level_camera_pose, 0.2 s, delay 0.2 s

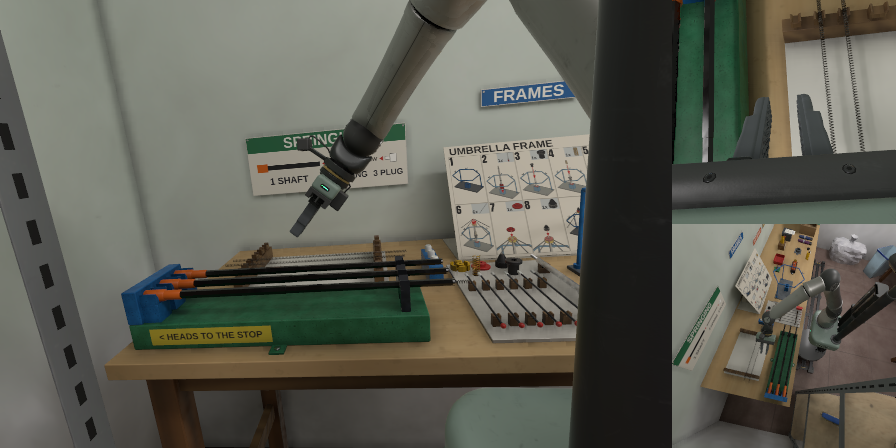R -91 157 688, -65 76 2, 9 5 99, 21. Camera 289, -2 22 98, 100 9 0
R477539422435576502509505599021

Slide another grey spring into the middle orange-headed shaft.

R461539434431572506510501600021
